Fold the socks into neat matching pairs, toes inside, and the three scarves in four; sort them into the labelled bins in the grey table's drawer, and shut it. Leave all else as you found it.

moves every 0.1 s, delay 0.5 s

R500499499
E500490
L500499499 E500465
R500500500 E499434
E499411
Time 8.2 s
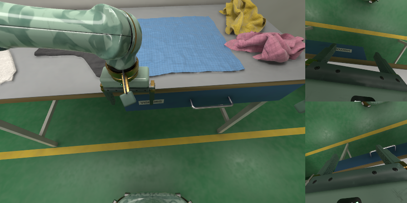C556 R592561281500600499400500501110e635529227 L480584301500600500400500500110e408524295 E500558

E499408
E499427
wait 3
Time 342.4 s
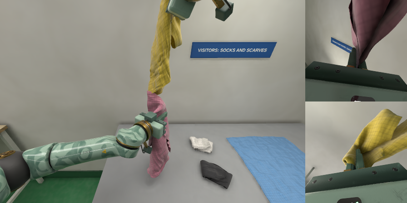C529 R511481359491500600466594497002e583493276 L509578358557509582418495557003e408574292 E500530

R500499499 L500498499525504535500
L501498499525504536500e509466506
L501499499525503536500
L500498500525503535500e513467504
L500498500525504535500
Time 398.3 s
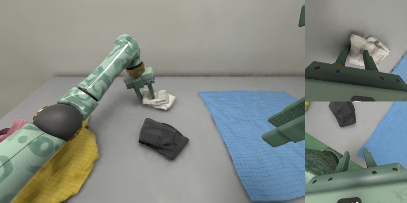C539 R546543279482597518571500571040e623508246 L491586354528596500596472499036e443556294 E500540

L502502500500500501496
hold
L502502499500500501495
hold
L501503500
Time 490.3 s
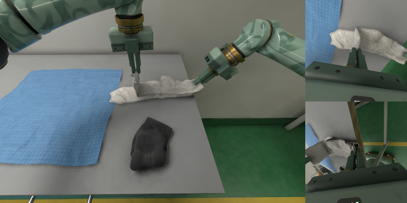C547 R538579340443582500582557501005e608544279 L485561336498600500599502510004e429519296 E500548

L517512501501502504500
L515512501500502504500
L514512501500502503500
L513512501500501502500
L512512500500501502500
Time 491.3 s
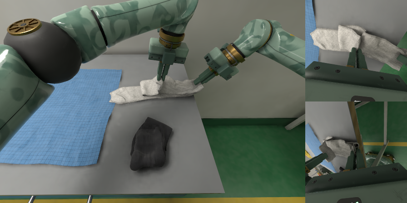C547 R538579340443582500582557501005e608544279 L504572339483599500599517503004e458525294 E500548

L503505499
hold
hold
hold
hold
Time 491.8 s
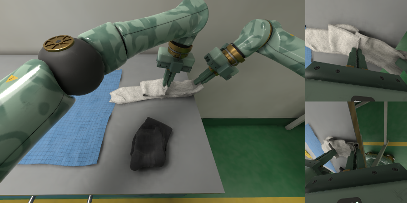C547 R538579340443582500582557501005e608544279 L509578339479598500598521501004e466530291 E500548

L500499500500500500508
L501499500500500497500
L504499499500500494505
L504500499500500492500
L505500499500500491506
L505499500500500490500
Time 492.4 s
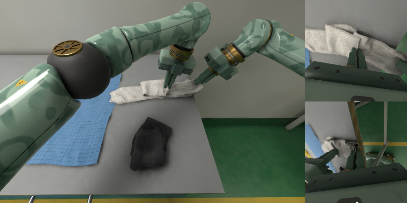C547 R538579340443582500582557501005e608544279 L509579339479598500598521500004e467530291 E500548

L505499499500500490500
L503499499500500493500
hold
hold
hold
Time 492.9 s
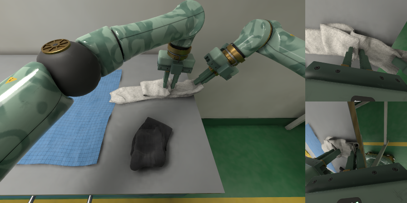C547 R538579340443582500582557501005e608544279 L512580339492600500600508500020e459531294 E500548

L502500499
L505500499
L507499499
L507499500
L507499500
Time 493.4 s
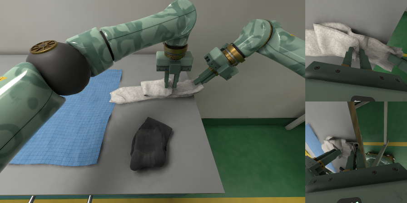C547 R538579340443582500582557501005e608544279 L513579339500600500600500500020e456532295 E500548

L506499499
L505499499
hold
hold
L500498499500500500505
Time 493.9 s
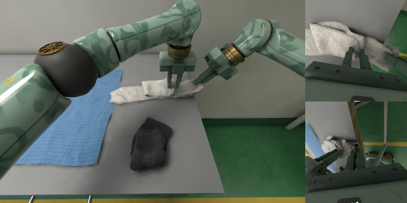C547 R538579340443582500582557501005e608544279 L516580339500600500600500500020e460532294 E500548

L500490499
L500482499501500500506
L499479499501500499500
L498480499500499499503
L493482499499498498500
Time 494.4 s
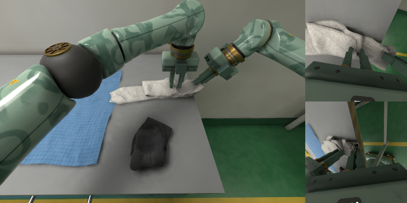C547 R538579340443582500582557501005e608544279 L517579339500600500600500500025e462531293 E500548

L488484498500497497504
L479485497500497496500
L473486495500497496503
L469489495500497496500
L467492495499498497500
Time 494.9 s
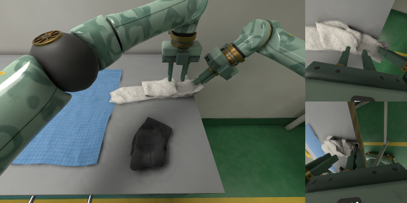C547 R538579340443582500582557501005e608544279 L516569339501600500600499502034e460526293 E500548

L468496495499498497500
L472498496
L483499497499499499500
L495499498499500500503
hold
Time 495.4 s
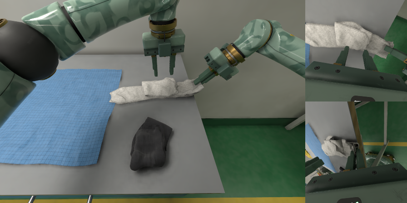C547 R538579340443582500582557501005e608544279 L502563337509600501599491507041e438524297 E500548

hold
hold
hold
hold
R503499499 L496501499500499500500
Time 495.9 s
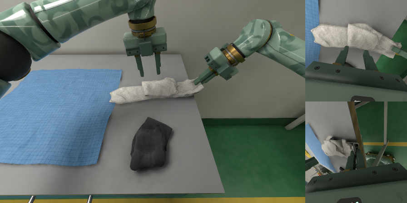C547 R538579340443582500582557501005e608544279 L494563336511599500599489508044e430525297 E500548

R505499499 L491502498e490500499
R507499499 L488502497500499499500e485500498
R508499499 L487502497e484501498
R509499499 L486504497500499499500
R510499500 L485504497
R511499500 L483504496500499500500
R511499499 L483504496500498499500
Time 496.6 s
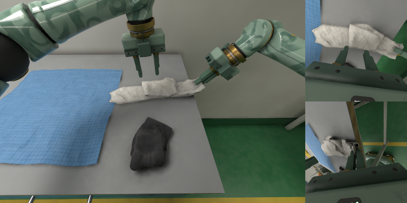C547 R540579340443582500582557501005e609544278 L492563335511599500599489510044e426525296 E500548

R511499499 L484504497
R510499499 L484504497
R510499499 L485503496500499500500
R509500499 L486503497500498499500
R507500499 L488503497
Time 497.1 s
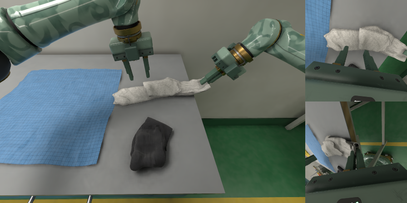C547 R545579340443582500582557501005e611544276 L483566334512599501599488512044e416527295 E500548

R506499500 L491502498
R504499500501500500500 L495501499
hold
hold
L500499499
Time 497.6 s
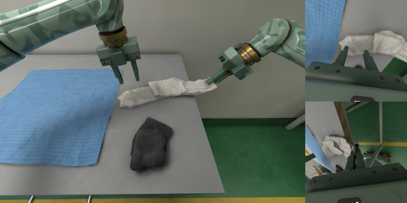C547 R551579340443582500582557501005e613543274 L475568332514599501598486514044e408530292 E500548

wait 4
L500504497499498501500
L499510496499495502500
L499514495500494503500
L499516494500493503496
L499516493500493503500
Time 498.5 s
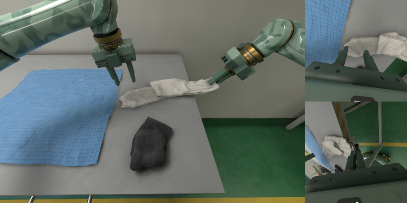C547 R552579340443582500582557501005e613543274 L473569332514599501598486514044e407530292 E500548

L499516493500493503500
L499514494500494503500
L500511495499495503500
L500506497
R500499499 L500501499500499500500
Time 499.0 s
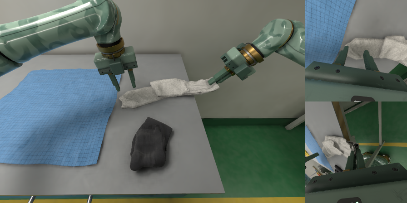C547 R552579340443582500582557501005e613543274 L473576330509600501597491524040e406532292 E500548

hold
hold
hold
L500500499
L500501499
